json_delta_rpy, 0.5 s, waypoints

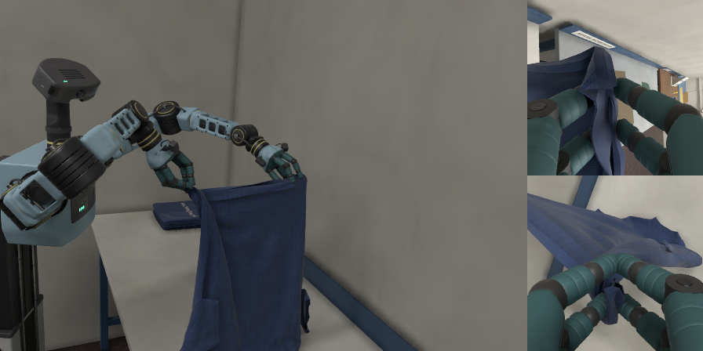R 410 -70 1377, 63 15 -76, -49 -69 -54, 0, tips 19 -4 131, 19 5 132, -19 7 131, -19 -9 133. L 714 76 1369, 73 -53 -44, 17 -48 86, 0, tips 19 5 131, 19 -11 133, -19 -8 132, -19 5 131. Base. Camera 556 -1252 1750, 5 96 -27, 100 -2 9

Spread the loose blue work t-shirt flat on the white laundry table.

{"right": {"position": {"x": -20.3, "y": 46.2, "z": -47.8}, "rotation": {"roll": -4.9, "pitch": 3.6, "yaw": 3.1}, "thumb": {"thumb_x": 0.0, "thumb_y": 26.4, "thumb_z": -17.3}, "index": {"index_x": 0.0, "index_y": -38.7, "index_z": -30.9}, "middle": {"middle_x": 0.0, "middle_y": -38.1, "middle_z": -29.2}, "ring": {"ring_x": 0.0, "ring_y": 40.9, "ring_z": -30.2}}, "left": {"position": {"x": -20.3, "y": 46.9, "z": -47.2}, "rotation": {"roll": 4.8, "pitch": 1.7, "yaw": 0.4}, "thumb": {"thumb_x": -0.2, "thumb_y": -27.5, "thumb_z": -18.0}, "index": {"index_x": 0.0, "index_y": 42.1, "index_z": -31.0}, "middle": {"middle_x": 0.0, "middle_y": 38.7, "middle_z": -30.0}, "ring": {"ring_x": 0.0, "ring_y": -36.4, "ring_z": -28.3}}}
